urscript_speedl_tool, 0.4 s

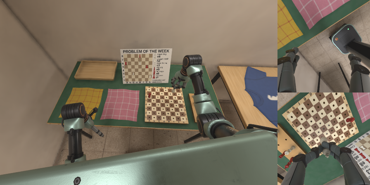R 261 632 453, -6 100 3, -84 -7 54, 0, tips 0 -8 145, 12 3 145, -12 16 147. L -273 671 185, 0 100 0, 80 0 -61, 126, tips 0 75 145, 12 -74 147, -12 -74 147. Base. Head -9 57. Camera 829, 0 84 54, 100 0 0

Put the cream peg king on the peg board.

speedl(in_tool([0.008, 0.072, 0.004, 0.00, 0.00, 0.00]), a=5) # right
rq_move(254) # right
set_thumb([0.000, 0.000, 0.000]) # right
set_index([0.000, 0.003, 0.000]) # right
set_middle([0.000, 0.000, -0.003]) # right
speedl(in_tool([0.000, -0.001, 0.000, 0.00, 0.00, 0.00]), a=5) # left
rq_move(0) # left
set_thumb([0.000, 0.000, 0.000]) # left
set_index([0.000, 0.000, 0.000]) # left
set_middle([0.000, 0.000, 0.000]) # left
set_base([0.000, 0.000, 0.000])
set_head([0.00, 0.00])
